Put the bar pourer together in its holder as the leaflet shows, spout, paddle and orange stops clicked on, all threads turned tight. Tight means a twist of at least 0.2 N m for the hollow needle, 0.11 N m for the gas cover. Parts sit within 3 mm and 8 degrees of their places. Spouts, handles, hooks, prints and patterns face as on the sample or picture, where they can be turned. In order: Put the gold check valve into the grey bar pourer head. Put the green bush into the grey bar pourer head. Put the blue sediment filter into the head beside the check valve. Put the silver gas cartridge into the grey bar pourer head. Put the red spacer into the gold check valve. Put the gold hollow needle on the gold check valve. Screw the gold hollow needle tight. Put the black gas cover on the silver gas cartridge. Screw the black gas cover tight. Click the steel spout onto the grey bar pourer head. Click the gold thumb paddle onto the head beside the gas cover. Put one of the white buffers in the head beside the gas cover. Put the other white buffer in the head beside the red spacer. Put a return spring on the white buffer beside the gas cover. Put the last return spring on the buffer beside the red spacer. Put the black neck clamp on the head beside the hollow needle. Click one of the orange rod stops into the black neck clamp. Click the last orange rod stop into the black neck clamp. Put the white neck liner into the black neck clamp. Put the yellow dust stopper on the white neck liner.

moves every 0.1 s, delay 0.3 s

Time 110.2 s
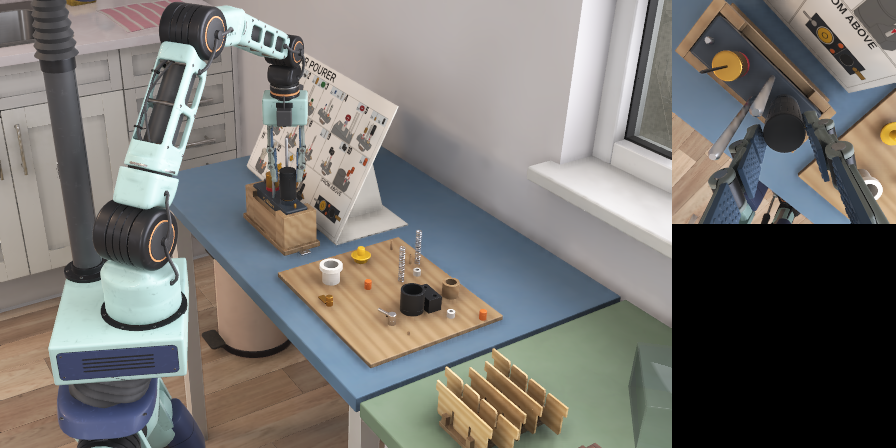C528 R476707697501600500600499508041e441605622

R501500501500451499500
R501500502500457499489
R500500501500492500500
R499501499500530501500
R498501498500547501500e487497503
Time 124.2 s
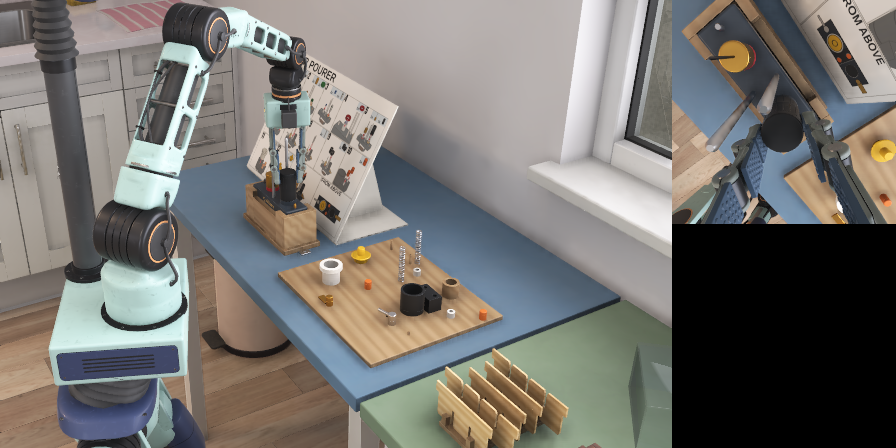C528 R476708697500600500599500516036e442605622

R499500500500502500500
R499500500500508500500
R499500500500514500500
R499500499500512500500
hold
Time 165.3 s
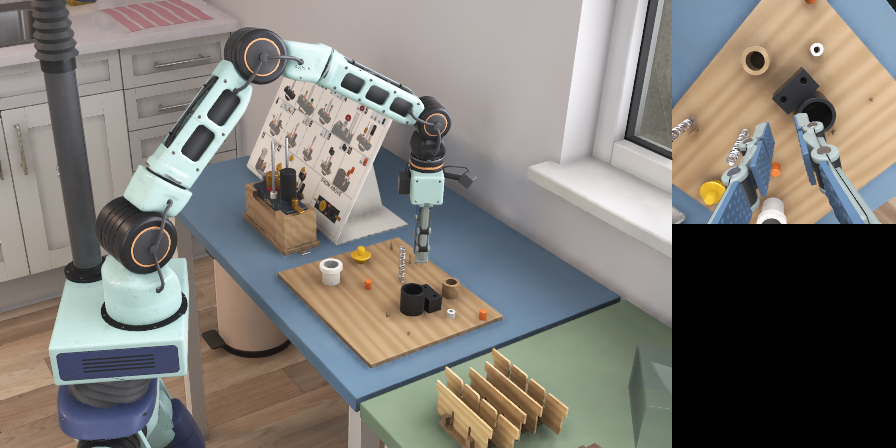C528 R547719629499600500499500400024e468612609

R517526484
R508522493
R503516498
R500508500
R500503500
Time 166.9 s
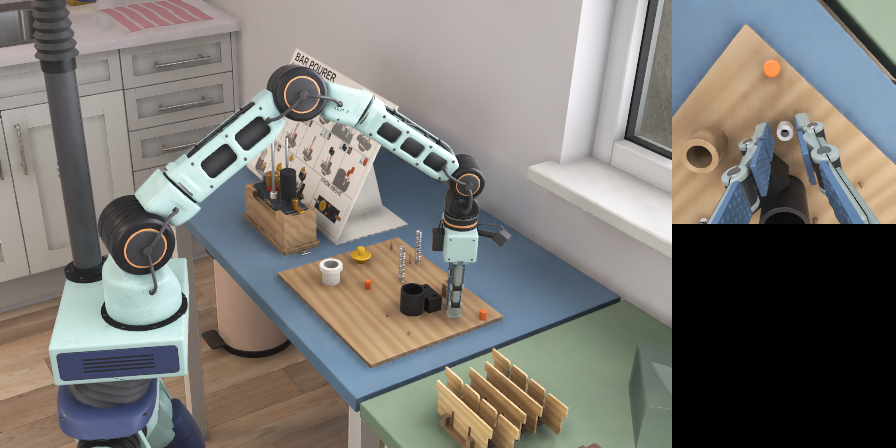C528 R561741615500600500497500400024e485627606

hold
R500500500500500500486
hold
hold
hold
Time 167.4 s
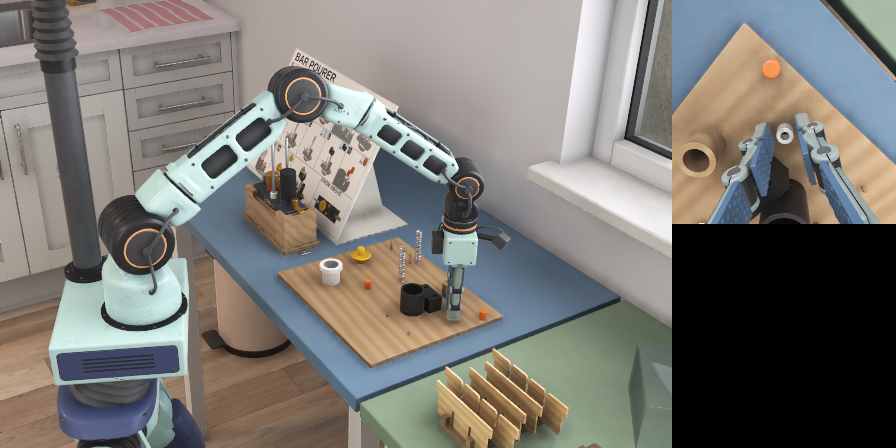C528 R561742615500600500497500400024e485627606

hold
R500500500500500500495
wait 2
R500491500
R499481501500499500500
R495471506500498500500
R488466512500496500500
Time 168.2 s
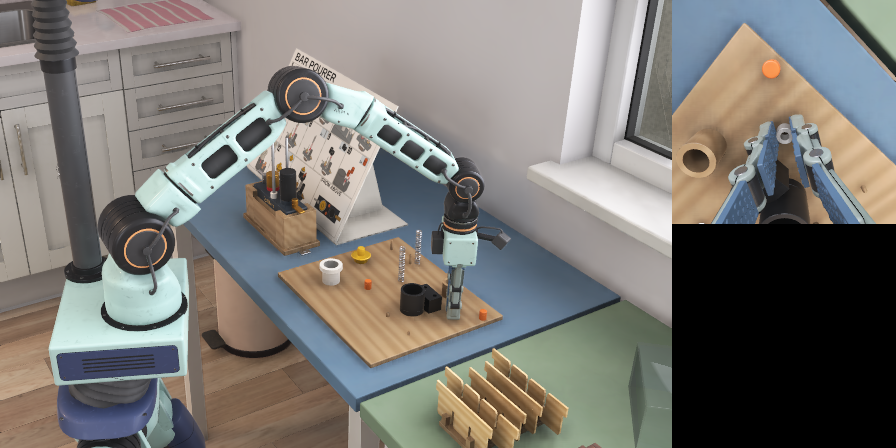C528 R561743615500600500497500400015e485627606

R480466522499493500500
R473472530499491500500
R469476535500490500500
R467478536500489501500
R467479536500489501500
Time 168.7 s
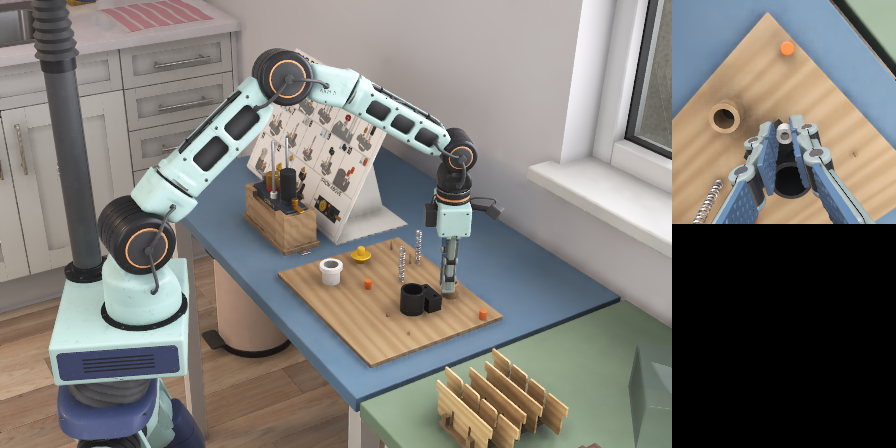C528 R554726622501600500506500400015e474616607

R467480537500489501500e475487509
R466479538500489501500
R465478537500488500500
R467479536500489500500
R467479537500489501500
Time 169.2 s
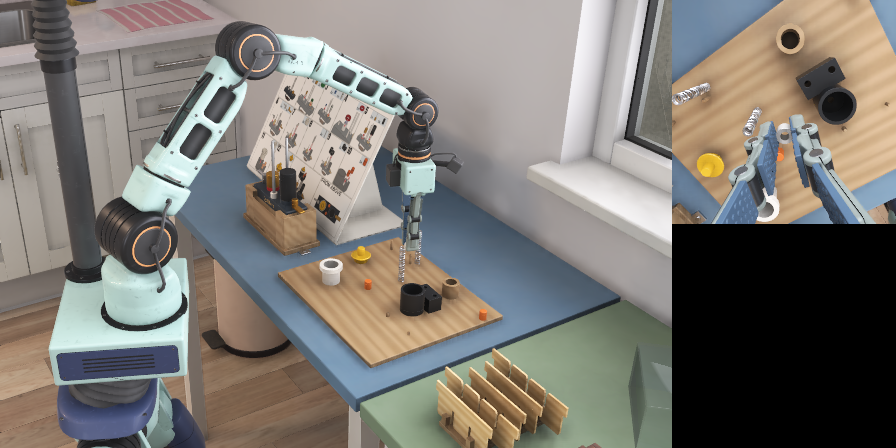C528 R536714642500600500526500403015e460607611

R467479537500489501500
R466478537500489500500
R466479536500489500500
R467479537500489501500
R467479537500488501500
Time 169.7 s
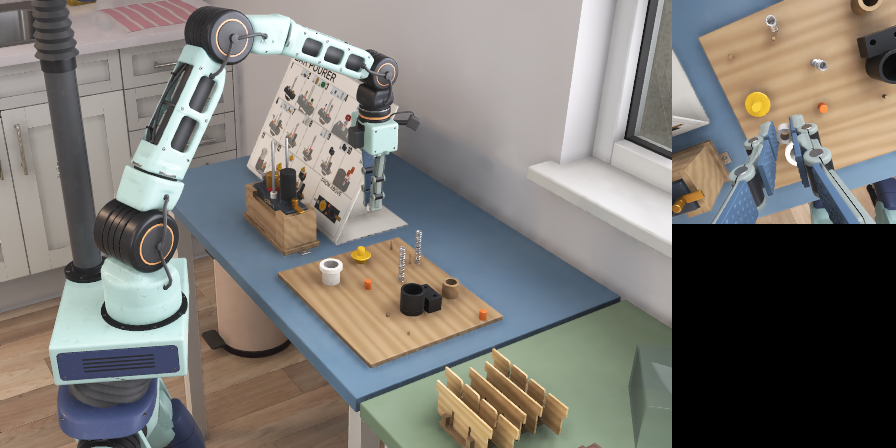C528 R518702663500600500546500411015e450603613

R467479536500488500500
R467479537500489500500
R466479537500489501500
R467479537500489501500
R467479537501489500500
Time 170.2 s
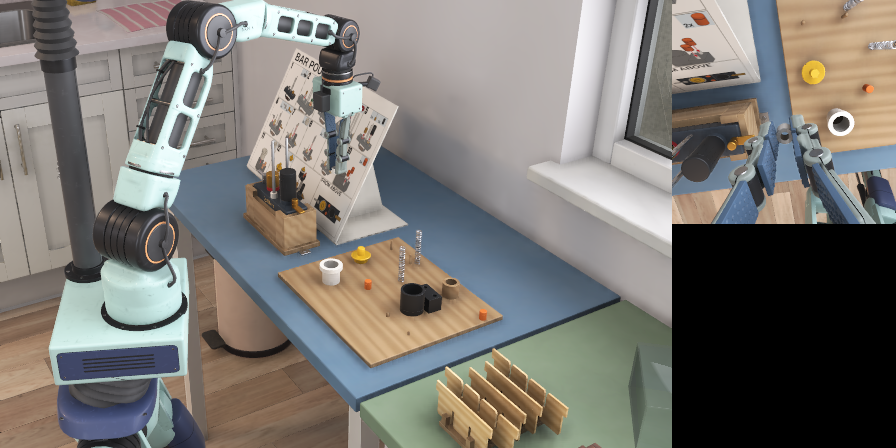C528 R501692680501600500562499422015e444602615

R469481534501490500500
R471485531500490500500
R477494526500492500500
R484505519501494501500
R491511510
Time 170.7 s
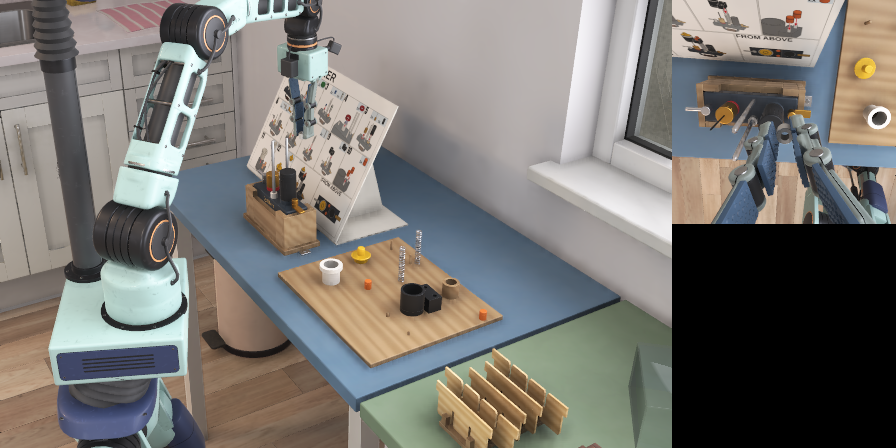C528 R483680700501600500577500436015e440606623

R497512504
R499509501500500500500
hold
hold
hold
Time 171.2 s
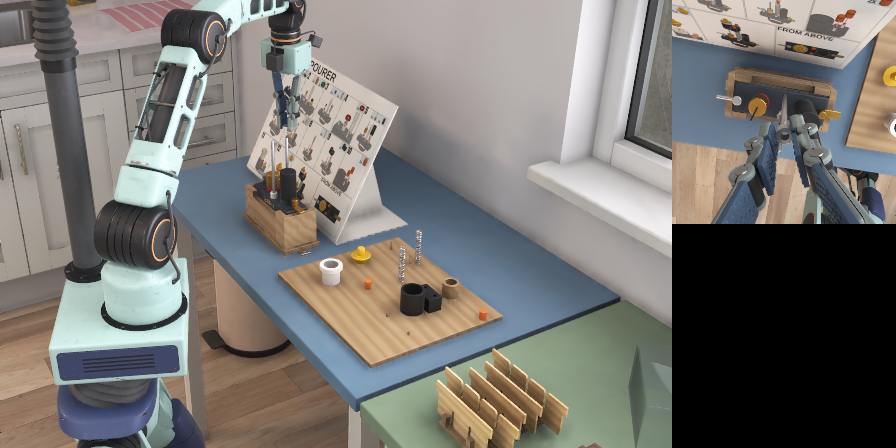C528 R475682709500600500582500443015e439610628

R501503500
R500507500
R500509500
R500510500
R500513500
R500517500
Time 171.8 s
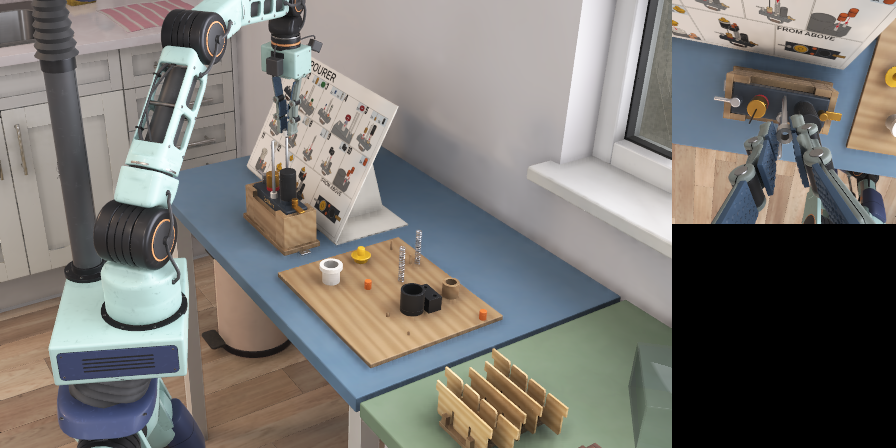C528 R475684709500600500583500444015e440610628

R500522500e497502504
R500526500
R500527500
R500527500
R500527501
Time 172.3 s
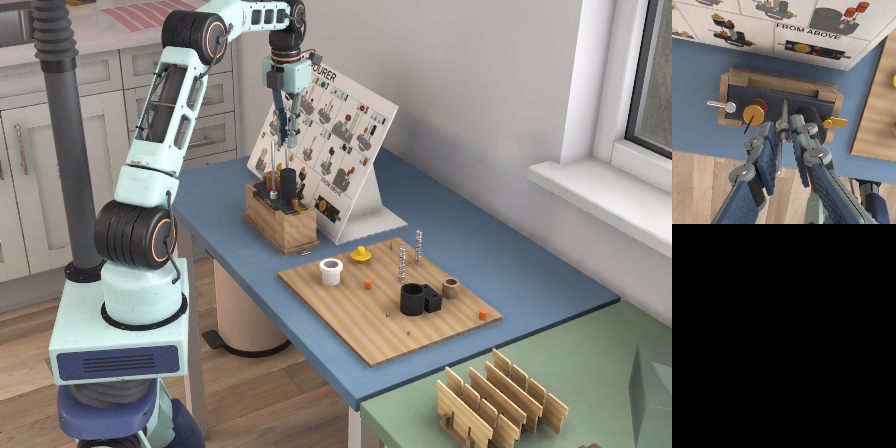C528 R475694709500600500583500443015e439611630

R500527501
R500526500
R500523500
R500518500
R500513500
